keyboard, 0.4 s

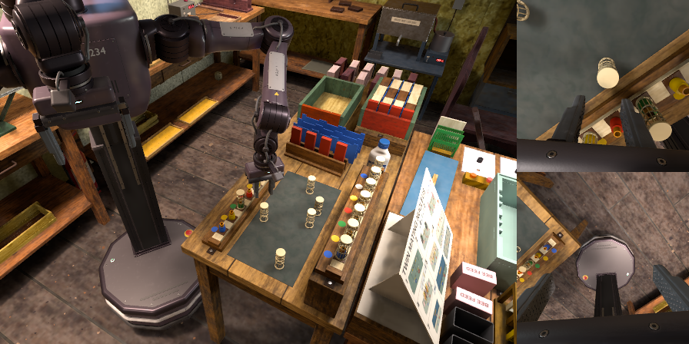R -285 370 463, 0 100 0, -90 0 -43, 110. L 30 756 731, 0 100 1, -95 0 -31, 39. Base. Camera 864, 1 68 74, 100 -2 0

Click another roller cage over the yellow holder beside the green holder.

L> d3 f14 s21
